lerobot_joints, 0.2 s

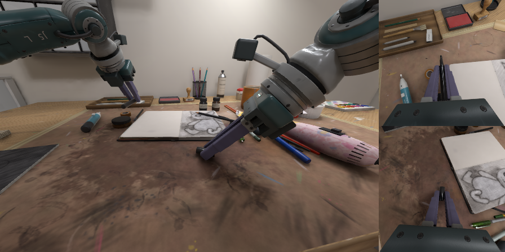R joints 70 -4 -69 51 -86 71 -59, 368 142 15, -16 62 -77, 97 25 0, 14. L joints 30 65 -16 97 -139 81 46, 428 470 67, 53 37 -77, 57 -82 0, 13. Torso joints 389. Head 35 24. Camera 175 53 159, 75 53 -41, 58 -82 0
{"right_j1.pos": 70.0, "right_j2.pos": -4.3, "right_j3.pos": -68.8, "right_j4.pos": 51.0, "right_j5.pos": -86.3, "right_j6.pos": 71.0, "right_j7.pos": -58.6, "right_grip.pos": 17, "left_j1.pos": 30.5, "left_j2.pos": 65.1, "left_j3.pos": -15.6, "left_j4.pos": 96.9, "left_j5.pos": -139.2, "left_j6.pos": 80.9, "left_j7.pos": 46.2, "left_grip.pos": 16, "t1.pos": 389.2, "pan.pos": 35.2, "tilt.pos": 24.1}

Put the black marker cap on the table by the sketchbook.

{"right_j1.pos": 70.0, "right_j2.pos": -4.3, "right_j3.pos": -68.8, "right_j4.pos": 51.0, "right_j5.pos": -86.3, "right_j6.pos": 71.0, "right_j7.pos": -58.6, "right_grip.pos": 0, "left_j1.pos": 38.0, "left_j2.pos": 59.2, "left_j3.pos": -20.0, "left_j4.pos": 87.0, "left_j5.pos": -147.1, "left_j6.pos": 83.0, "left_j7.pos": 48.5, "left_grip.pos": 0, "t1.pos": 389.1, "pan.pos": 35.2, "tilt.pos": 24.2}
